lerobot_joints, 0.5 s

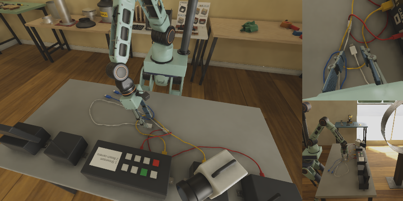R joints 23 32 11 116 25 40 -120, 458 3 856, 1 38 -93, 100 -6 -1, 51. Torso joints 330. Base. Camera 841 112 1398, -68 -15 -72, -22 98 0
{"j1.pos": 23.2, "j2.pos": 32.5, "j3.pos": 11.4, "j4.pos": 115.5, "j5.pos": 25.0, "j6.pos": 39.6, "j7.pos": -120.1, "grip.pos": 37, "t1.pos": 330.0, "forward.pos": 0.0, "left.pos": 0.0, "turn_left.pos": 0.0}

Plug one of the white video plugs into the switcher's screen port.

{"j1.pos": 22.7, "j2.pos": 34.4, "j3.pos": 11.8, "j4.pos": 114.3, "j5.pos": 23.9, "j6.pos": 39.7, "j7.pos": -121.3, "grip.pos": 25, "t1.pos": 329.9, "forward.pos": 0.1, "left.pos": 0.0, "turn_left.pos": 0.0}
